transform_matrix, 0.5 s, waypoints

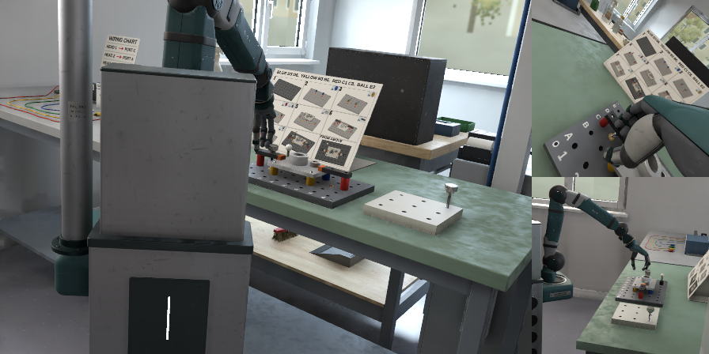R 473 -190 943, 1 -1 -100, 90 -44 1, 35, tips 16 20 125, 21 74 125, 4 66 123. Base. Camera -975 -55 1272, 96 -10 -28, -8 -99 9
matrix: 0.444 0.896 0.006 0.473 0.896 -0.444 -0.007 -0.190 -0.004 0.009 -1.000 0.943; gripper: 0.035; thumb: 0.016 0.020 0.125; index: 0.021 0.074 0.125; middle: 0.004 0.066 0.123
base: 0.000 0.000 0.000

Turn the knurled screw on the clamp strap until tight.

matrix: 0.498 0.867 -0.002 0.463 0.867 -0.498 -0.001 -0.214 -0.002 -0.002 -1.000 0.938; gripper: 0.039; middle: 0.005 0.073 0.125
base: 0.000 0.000 -0.001
